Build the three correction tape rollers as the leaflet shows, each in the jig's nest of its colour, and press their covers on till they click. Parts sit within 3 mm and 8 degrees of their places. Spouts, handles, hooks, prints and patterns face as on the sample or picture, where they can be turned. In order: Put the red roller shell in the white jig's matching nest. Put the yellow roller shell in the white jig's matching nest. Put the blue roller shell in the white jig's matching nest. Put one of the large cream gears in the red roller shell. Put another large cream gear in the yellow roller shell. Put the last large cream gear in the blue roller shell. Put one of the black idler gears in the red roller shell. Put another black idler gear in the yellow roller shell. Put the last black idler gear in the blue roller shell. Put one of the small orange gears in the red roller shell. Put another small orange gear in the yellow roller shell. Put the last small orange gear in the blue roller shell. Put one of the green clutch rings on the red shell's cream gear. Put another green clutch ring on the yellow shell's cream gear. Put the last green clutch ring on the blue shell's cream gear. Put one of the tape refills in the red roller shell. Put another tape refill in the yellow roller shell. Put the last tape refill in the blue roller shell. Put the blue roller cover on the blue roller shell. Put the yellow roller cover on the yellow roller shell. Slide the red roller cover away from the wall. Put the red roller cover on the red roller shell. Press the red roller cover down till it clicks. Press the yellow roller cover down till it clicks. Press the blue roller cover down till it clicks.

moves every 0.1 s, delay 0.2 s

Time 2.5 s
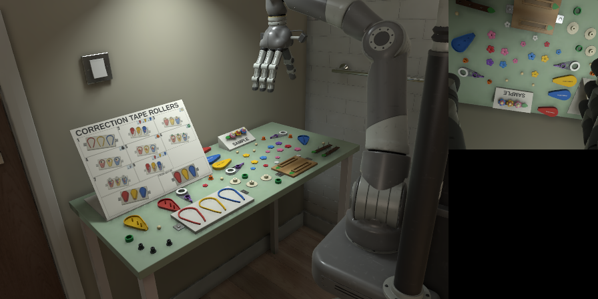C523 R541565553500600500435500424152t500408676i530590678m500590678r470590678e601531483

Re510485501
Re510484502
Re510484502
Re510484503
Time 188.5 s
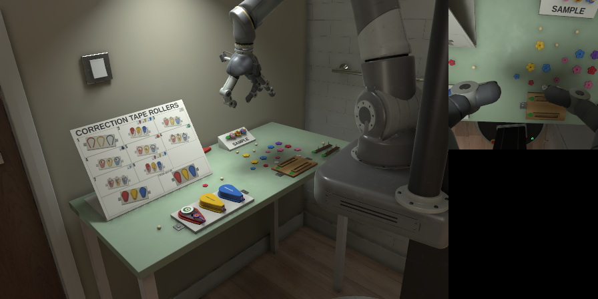C523 R509578542489599512565498576049t500462662i530624657m500534661r470624657e577469465

R470502522496468498500
R459509535496468498500i500501499
R461517536497468497500e477535563
R468529528498468497500
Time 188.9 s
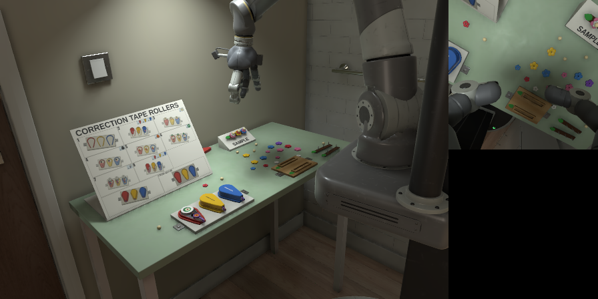C523 R502577545488599501521502598049t500463660i530623658m500535661r470624657e573475481

R477543521499468498500
R483551514499468498500
R489554509500468498500
R492556506501468498500
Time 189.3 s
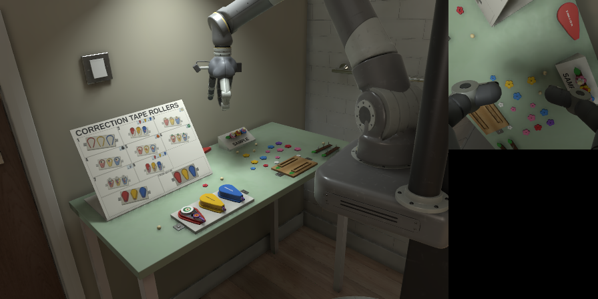C523 R490592556495600493472506596049t500463659i530623658m500535661r470624657e563492502

R495556504501468497500
R497550502501471497500e487530519
R498543500501475498500
R500534500501482499500
